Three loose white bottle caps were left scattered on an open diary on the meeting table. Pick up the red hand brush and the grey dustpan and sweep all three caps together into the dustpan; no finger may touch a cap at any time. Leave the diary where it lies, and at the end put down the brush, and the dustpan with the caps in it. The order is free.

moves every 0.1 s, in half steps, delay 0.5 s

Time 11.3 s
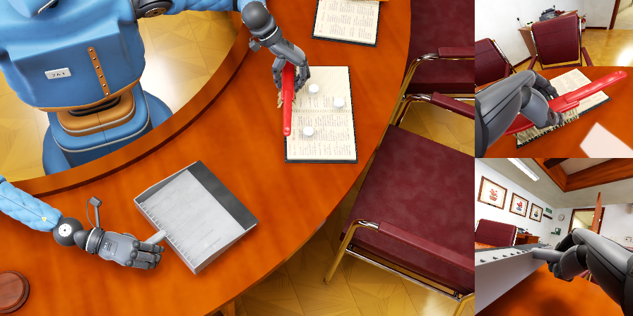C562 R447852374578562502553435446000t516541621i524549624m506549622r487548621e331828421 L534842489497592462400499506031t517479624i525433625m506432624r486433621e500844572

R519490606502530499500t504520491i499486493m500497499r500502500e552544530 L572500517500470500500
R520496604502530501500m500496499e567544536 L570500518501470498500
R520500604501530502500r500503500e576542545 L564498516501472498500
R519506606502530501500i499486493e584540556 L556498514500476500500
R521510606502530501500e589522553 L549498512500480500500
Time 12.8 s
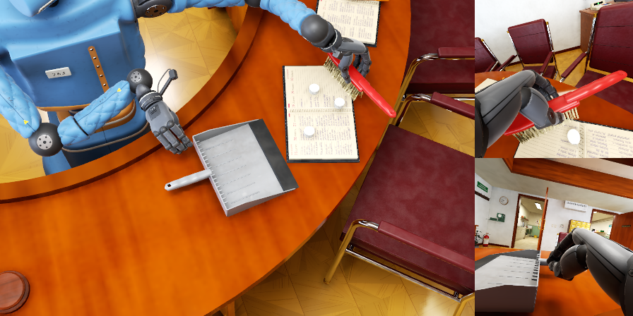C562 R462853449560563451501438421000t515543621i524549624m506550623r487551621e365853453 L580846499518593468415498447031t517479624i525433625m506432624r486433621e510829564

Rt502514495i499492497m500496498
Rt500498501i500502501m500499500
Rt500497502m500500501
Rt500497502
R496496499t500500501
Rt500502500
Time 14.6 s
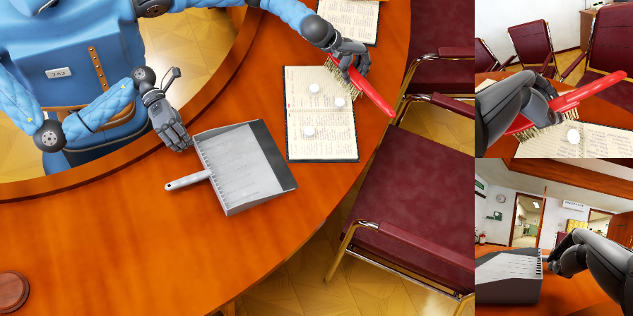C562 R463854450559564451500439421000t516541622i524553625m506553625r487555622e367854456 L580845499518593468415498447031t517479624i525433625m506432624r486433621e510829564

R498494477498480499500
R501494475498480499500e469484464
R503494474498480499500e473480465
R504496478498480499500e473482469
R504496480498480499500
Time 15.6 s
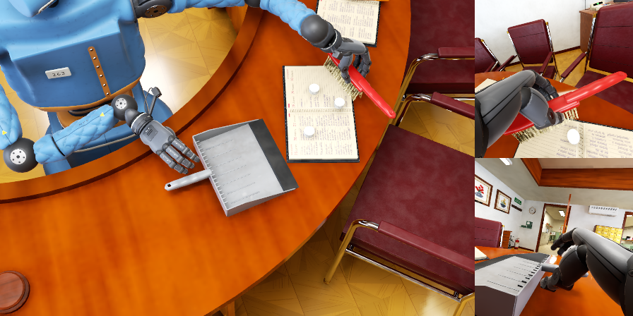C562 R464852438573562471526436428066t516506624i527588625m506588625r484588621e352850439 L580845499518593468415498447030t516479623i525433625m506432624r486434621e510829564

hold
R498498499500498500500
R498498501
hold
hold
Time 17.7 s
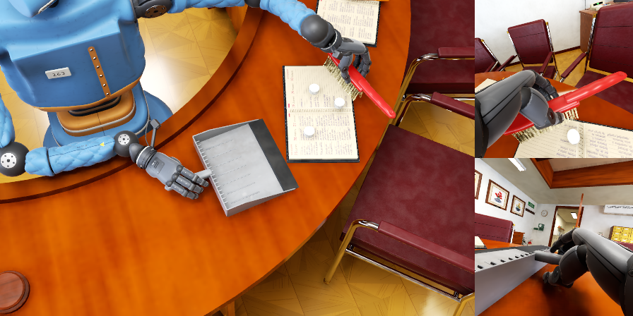C562 R470863425576562481536435433042t517518624i526579625m506573625r485575621e347849436 L580845499518593468415498447030t516479623i525433625m506432624r486434621e510829564

R498498499t500505500i499493499m500495500r501494500
R498500499t500505500i499494500m500495500r501494500
Rt500505500i500495500m500495500r501494499
Rt500505500i500495500m500494500r501494499
Rt500505500i499494500m500494500r501494500
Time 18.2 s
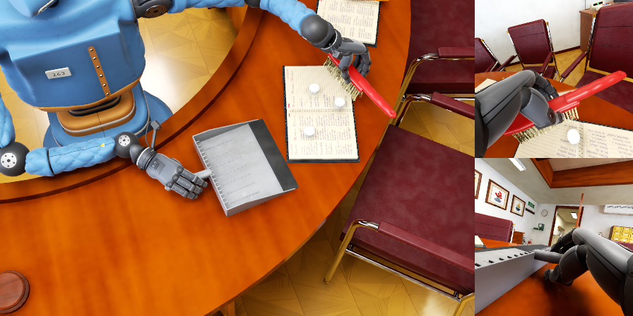C562 R470864424576562481536435433027t517524624i526569625m506565625r486565621e347849436 L580845499518593468415498447030t517479624i525433625m506432624r486434621e510829564

Rt500505500i500495500m500494500
Rt500506500i500499500
Rt501506498i500496498m500499499r500497500
Rt502516494i499490496m500497497
Rt503524489i499484493m500495496
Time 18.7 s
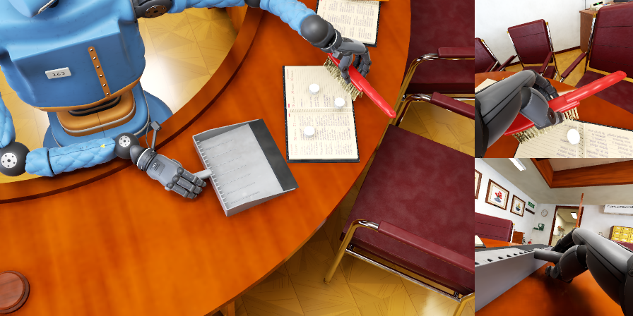C562 R470865424576562481536435433011t517531624i525560625m506557625r487556621e347849436 L580845499518593468415498447030t517479624i525433625m506432624r486434621e510829564

Rt503523490i499484494m500494497
R498494501t502518492
Rm500496498
Ri499487494m500496498r500499500
Rt503518492
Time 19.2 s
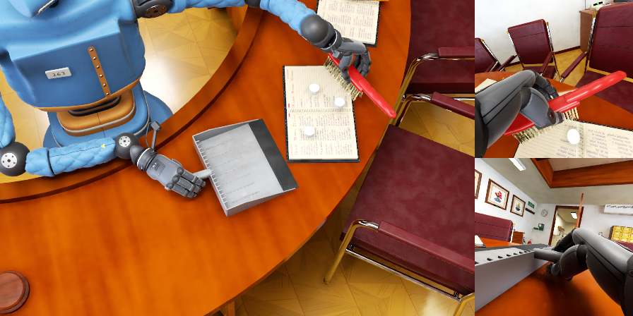C562 R470865424576562481536435433000t517538623i524556624m506551624r487550621e347849436 L580845499518593468415498447030t517479624i525433625m506432624r486434621e510829564

hold
hold
hold
hold
R498494501
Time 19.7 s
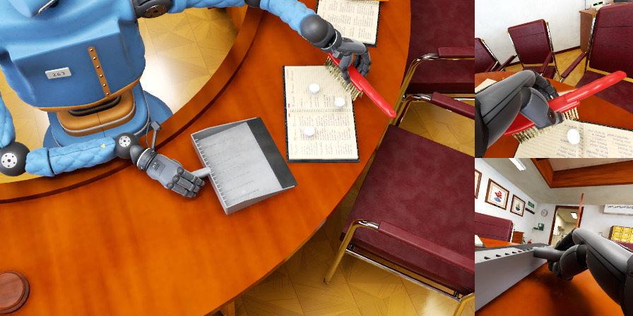C562 R470865424576562481536435433000t517542621i524552623m506549622r487549621e347849436 L580845499518593468415498447030t517479624i525433625m506432624r486434621e510829564

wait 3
R497478503
R496458505501502498500e505480489 Lt502471492
R496444515501508498500
R491440531502514499500
R487456550502522499500
R486476563502530499500e545520538
R486490569505534497500e554524551
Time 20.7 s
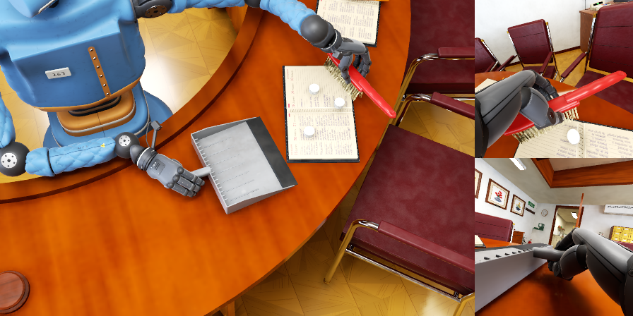C562 R470863424576562481536435433000t516542621i524551623m506549623r487549621e347849436 L580845499518593468415498447030t517479624i525433625m506432624r486434621e510829564

R484492568505534497500e556522558
R484496564504532499500e554520559
R487498559502530499500e550516558
R489504547502524499500e540512549
R492508535502516499500
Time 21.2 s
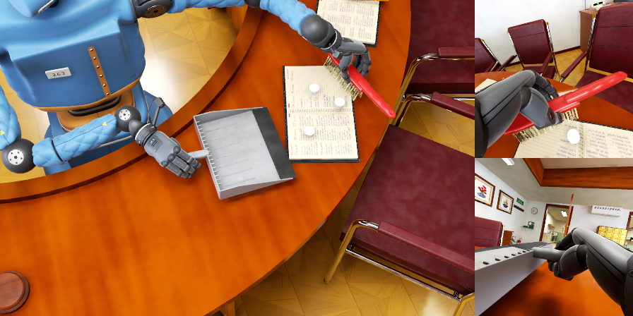C562 R468852433572563469525436428000t516542621i524551623m506549623r487549621e353848439 L580845499518593468415498447031t516479624i525433625m506432624r486433621e510829564

R494506519501510498500
R497500510
R497498503t503518493
R498496501501500496500i499487494
hold
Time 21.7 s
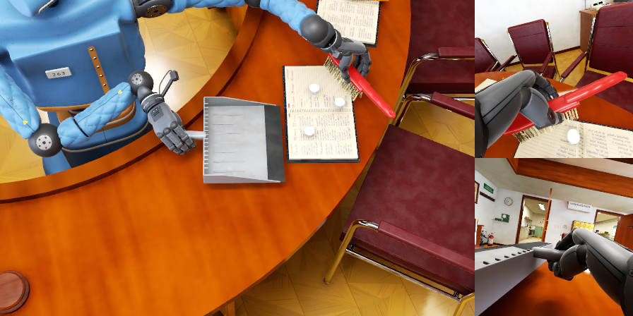C562 R464852448561564453504438421000t516542621i524551623m506549623r487549621e366853453 L580846499518593468415498447031t516479624i525433625m506432624r486433621e510829564

Rm500495498r500499500
R498498501t503519492 L497498503
R498506499501498498500 L497514503500498500500
R500514500 L494530505499496498500
R501518498501498498500 L491534504499490498500
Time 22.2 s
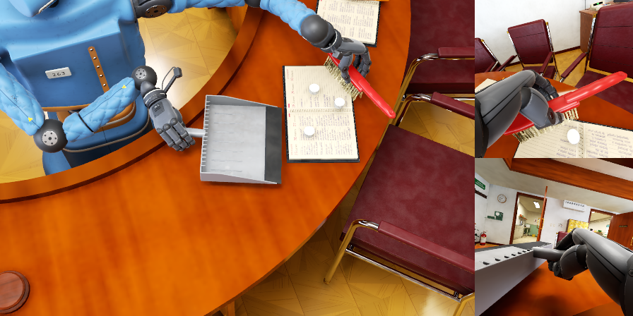C562 R464854451559564450500439421000t516542621i524551623m506549623r487549621e368854456 L580845499518593468415498447031t516479624i525433625m506432624r486433621e510829564

R502518501499496498500 L485526502500484500500
R502520499501496498500 L478510498500476500500
R504518499501496498500 L471500494500470500500
R508512500 L464494487500466500500
R512504501 L462494481500464500500t504471492r500504499e522464467
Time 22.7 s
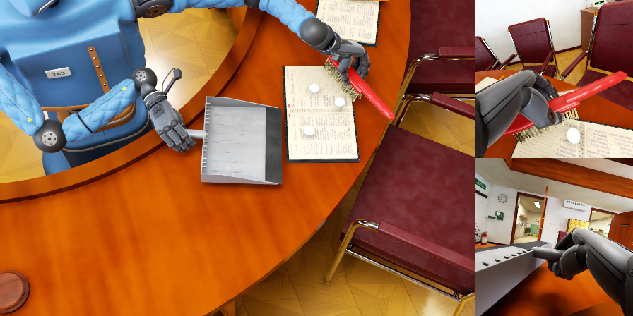C562 R464856450559564451501439421000t516542621i524551623m506548623r487548621e367854456 L580849499519593468416499446031t516479624i525433625m506432624r486433621e509832564

R508498502 L463494477500464500500e522462459
L464496475500468500500e518476451
R498496501 L469494472500476500500e513484454
L475494472499486502500e511480462
Ri499487494 L478492475500492500500e511470470
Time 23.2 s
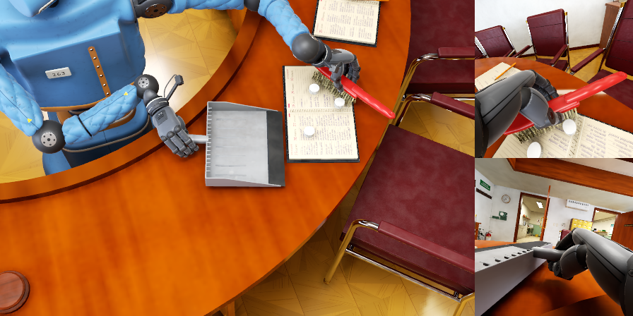C562 R466862450560564453503439421000t516542621i524551623m506548623r487548621e366856457 L574854497527593473431499428031t516479624i525433625m506432624r486433621e511830561

L478494477500494500500e510468472
L478496469e509472469
Rt504519492 L475496455e507478462
L472494444498510499500e504490457
L473492442498522499500e501504461
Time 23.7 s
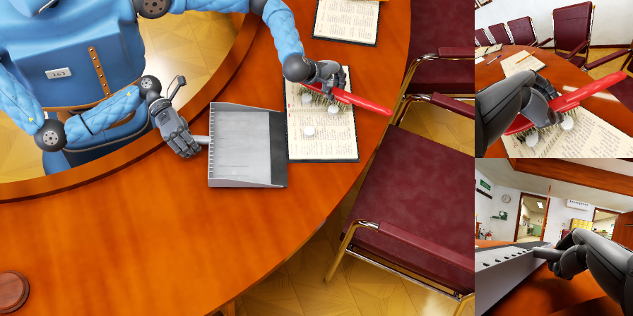C562 R468862450561564453503439421000t516542621i524551623m506548623r487548621e367856458 L566854490533593481452499412030t517479624i525433625m506432624r486434621e515823550

L476494447499530502500e500510473
L478496452499534502500e500506485
L481494459498538499500e501498498
L481494465500538500500
L482494470500538500500
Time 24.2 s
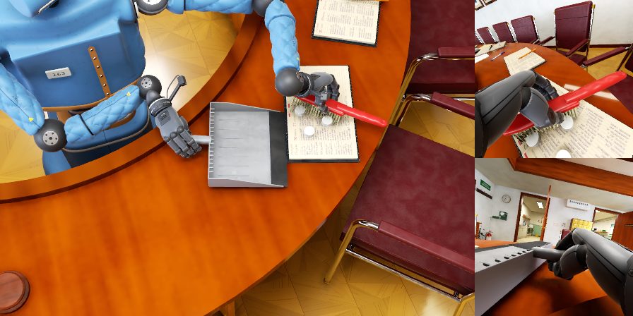C562 R468862450561564453503439421000t516542621i524551623m506548623r487548621e367856458 L560854479533592481452499412030t517479624i525433625m506432624r486434621e517816542

L483494472498538499500
L483494474498538499500
L480494475500538500500
L478494477500538500500
L475494478500538500500
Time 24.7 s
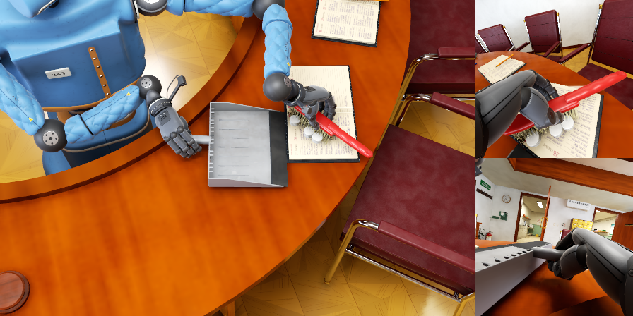C562 R468862450561564453503439421000t516542621i524551623m506548623r487548621e367856458 L555854466525593472427499431030t517479624i525433625m506432624r486434621e517816540

L475494480500538500500
L472494481498538499500
L471494483498536499500
L468494487500534500500
L461494491500526500500
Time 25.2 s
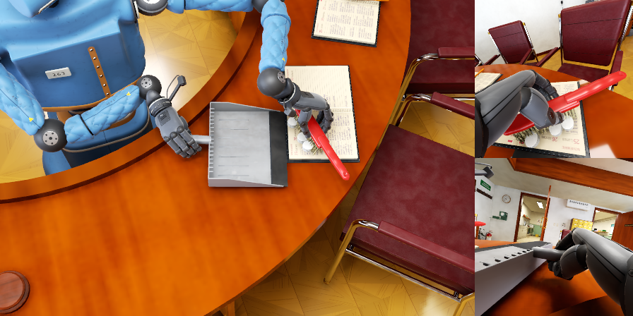C562 R468862450561564453503439421000t516542621i524551623m506548623r487548621e367856458 L550854458513593465408499462030t517479624i525433625m506432624r486434621e517814544

L445494496
L433494501
L429496502
L431496501
L433494501
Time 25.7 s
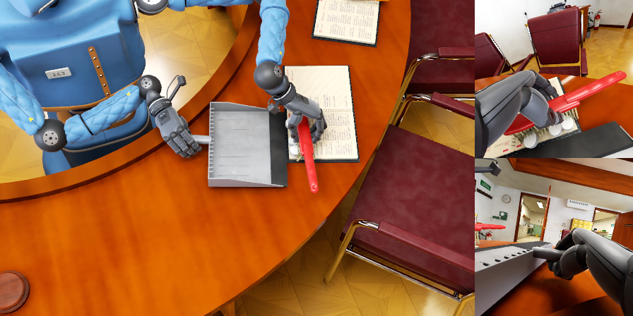C562 R468862450561564453503439421000t516542621i524551623m506548623r487548621e367856458 L543854453501593462400499496030t517479624i525433625m506432624r486434621e517811549

L441492502
L454494501
L468494501
hold
hold
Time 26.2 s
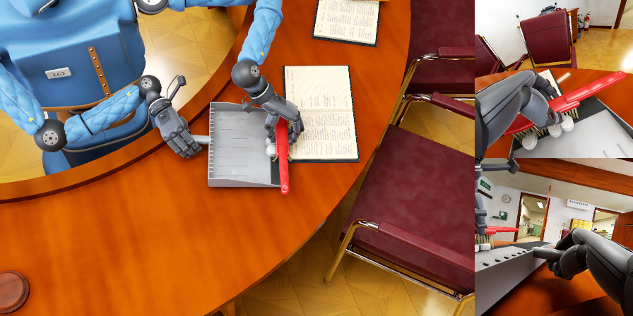C562 R468862450561564453503439421000t516542621i524551623m506548623r487548621e367856458 L526854452499592462400499501030t517479624i525433625m506432624r486434621e517813548

hold
L499476502e501492496
R496492501 L501456502e500488492
R485480502 L501442504e502488494
R471466498e486492477 L502438507500502500500e501486498
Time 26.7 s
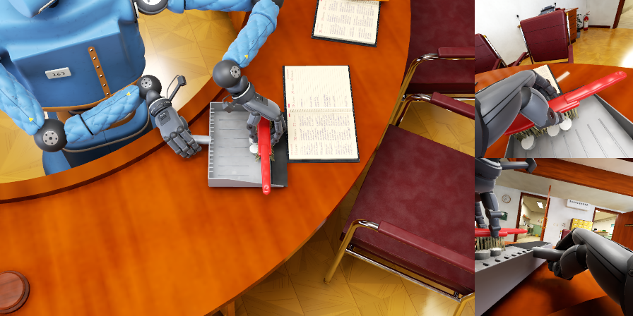C562 R468862450561564453503439421000t516542621i524551623m506548623r487548621e367856458 L516853452499592462400499501030t517479624i525433625m506432624r486434621e517815545

R461458483501496498500e472490459 L500440513500508500500
R456456464501490498500 L496444522500512500500
R463470439501484498500 L492458533500518500500
R473482419501480498500 L490470543500524500500
R479490413501478498500e425476435 L486484548500526500500
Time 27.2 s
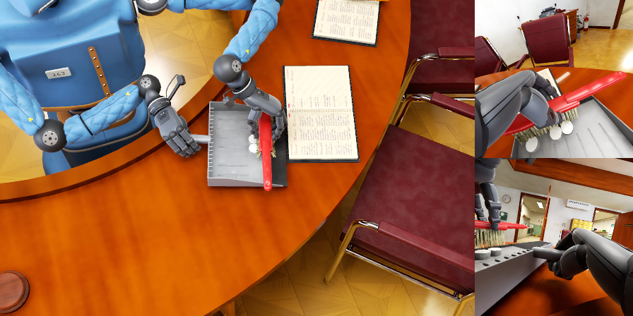C562 R467861450561564453503439421000t516542621i524551623m506548623r487548621e367856457 L516846452499592462400499501030t517479624i525433625m506432624r486434621e518813544

R480492411501476496500e426470439 L484494549500526500500
R480492411501476496500e426470447 L484500549500526500500
R478494410501478498500e432468455 L484500549500528500500
R478492410501478498500e438464461 L484500549500528500500
R480494411501478498500 L484502547500526500500
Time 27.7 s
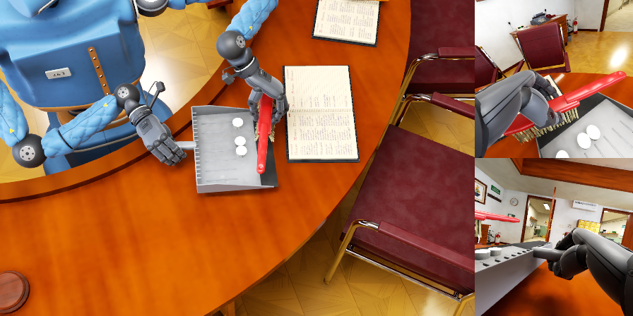C562 R458853437565565460512439422000t516542621i524551623m506548623r487548621e354853443 L516835459493592462401499514030t517479624i525433625m506432624r486434621e516805555

R480494411501476498500 L485510546500524500500
R480494411502476499500 L486520542500524500500
R480494411502478499500 L490534535500520500500
R482494411501478498500 L491548524500514500500
R482498411501478498500i499486494 L494550515
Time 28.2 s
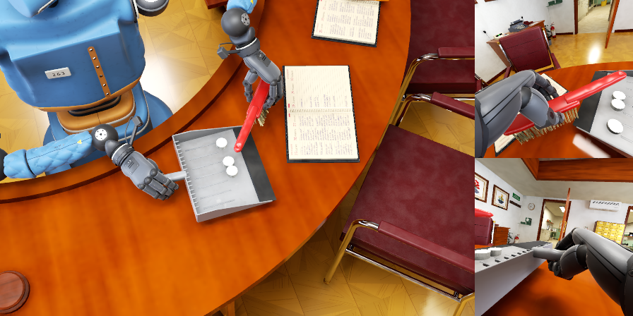C562 R453853413572565475529439426000t516542621i524551623m506548623r487548621e335844429 L511835472484592465408499539031t517479624i525433625m506432624r486434621e506790578

R482502418501478496500 L496544507502502501500
R486520440501484496500 L497538503
R491538466502490499500 L498532501
R495542488 L499524502
R495536496 L498520501
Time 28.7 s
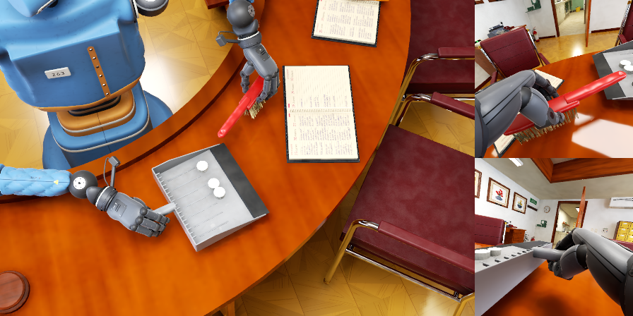C562 R449852389575565491545440434000t516542621i524551623m506548623r487548621e325833422 L508844482478592469417499556031t517479624i525433625m506432624r486434621e497784589

R497528503 L498516501
R498520501 L498512501
R497510503 Le507514498
R497500503 Lt502471491i499516495r500504499
L498500501
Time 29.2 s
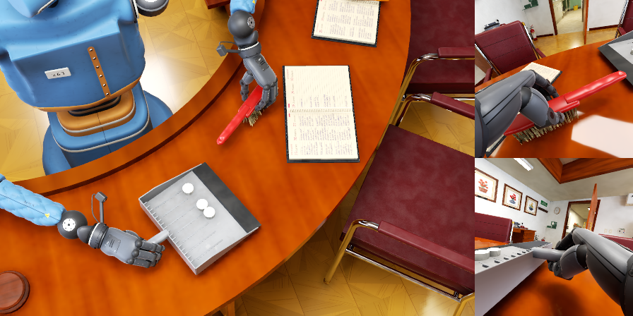C562 R447860375576565501552440440000t516542621i524551623m506548623r487548621e329831422 L508855483477593470418498557031t517479624i525433625m506432624r486434621e499786587

Ri499486493
hold
hold
R499496502499500502500t502510497i499493497m500498499 Lt501485497i500508498m500504499r500502499
Rt501500500i500500501m500499500 Lt500501500i500501500m500501500r500501500
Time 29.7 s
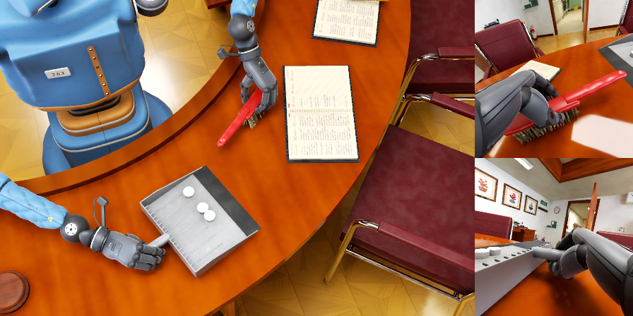C562 R446865375576565502552440439000t516542621i524551623m506548623r487548621e330835424 L508858483477593469418499557030t517479624i525433625m506432624r486434621e500788587

R498496501t500499500i500501500m500501500r500501500 Li500499500m500499500r500499500
Rt500499500i500501500m500502500r500502500 Lt500501500i500498500m500498500r500498500
Rt500499500i500501499m500503500r500503500 Lt500501500i500498500m500497500r500497500
Rt500498500i500502500m500503500r500504500 Lt500502500i500497500m500497500r500497500
Rt500490500i501510500m500509500r499512500 L498498501t500506500i501490500m500492500r499490500
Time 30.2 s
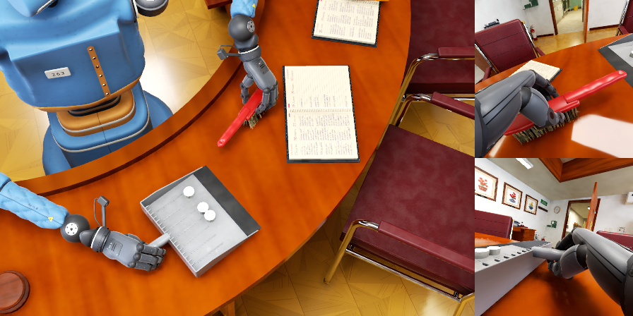C562 R447865375576565501553440439000t516541622i524551623m506548623r487548621e331835424 L508858483477593470418499557031t517480624i525432625m506432624r486433621e500788586

Rt500481501i501516501m500513500r498517501 Lt500510500i501486500m500487501r499488500
Rt501473500i502519501m500517501r498519501 Lt500511500i501486500m500485501r499487500
Rt501484501i501514501m500519502r499511500 Lm500490500r499489500
Rt500492500i501508500m500513501r499509499
Rt499495501r499507499
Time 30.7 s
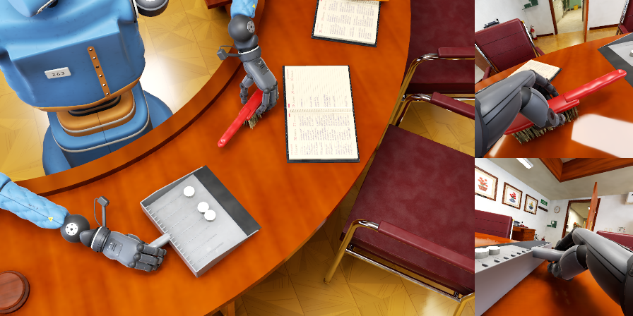C562 R447865375576565501553440439000t516537622i524554623m506552623r487552621e331835424 L508858483477593470418498557038t517483624i526428625m506428624r485430621e500788586

R493494508t499494501 L498488501
R489478518t498493501m500501500 L498472501
R481456530t498494501 L498452501
R474438538t499500500 L498438501
R468426545t500503500 L500426500498500499500
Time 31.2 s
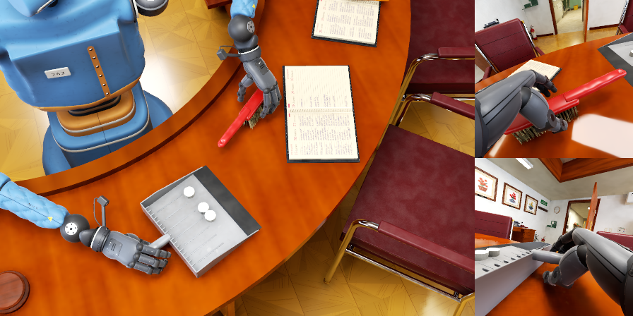C562 R447865375576565501552440439040t518519623i526576625m506576625r485574621e331834423 L508858483477593470418498557066t517495624i527413625m506412625r484412621e500788586

R463414548t501504500 L503416497
R460414545501498498500e446434484 L507414496
R462422539e455436489 L506422495
R473444528e470454495 L506444495
R488472513e490478499 L501472498
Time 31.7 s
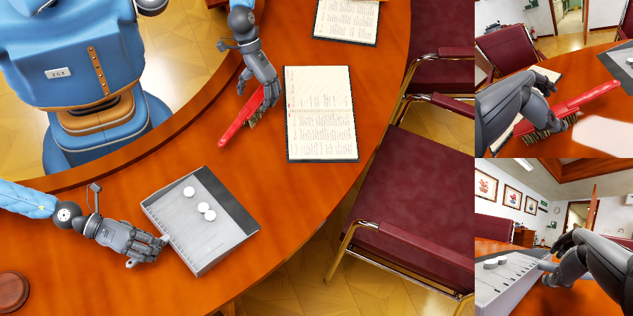C562 R442855382576565501552440439047t516513624i526577624m506577624r485577621e322830421 L508848483477593470418498557067t517495624i527413625m506412625r484412621e498785588

Re500494500
R498498499
hold
hold
hold
